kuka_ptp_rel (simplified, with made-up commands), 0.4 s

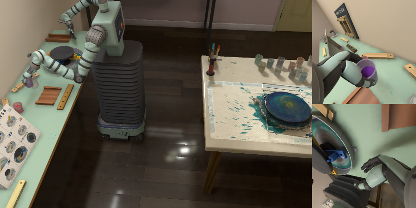R joints 63 63 -86 71 -66 100 -154, 402 -246 109, -57 82 4, -4 1 -100, 37, tips 12 14 105, 18 64 105, 3 64 105. L joints 24 21 20 112 37 -123 107, 498 440 169, 38 -15 -91, -29 -96 3, 47, tips 13 -8 104, 18 -68 105, 3 -69 105. Torso joints 282. Base. Camera -501 1793 1376, 6 -70 -71, -100 -9 0

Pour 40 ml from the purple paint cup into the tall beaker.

R: PTP_REL {A1 0.03, A2 0.09, A3 0.02, A4 0.13, A5 0.01, A6 -0.03, A7 0.07}
R: GRIP(37.4)
L: PTP_REL {A1 1.40, A2 1.63, A3 -5.68, A4 -1.58, A5 6.22, A6 6.66, A7 -9.46}
L: GRIP(32.5)
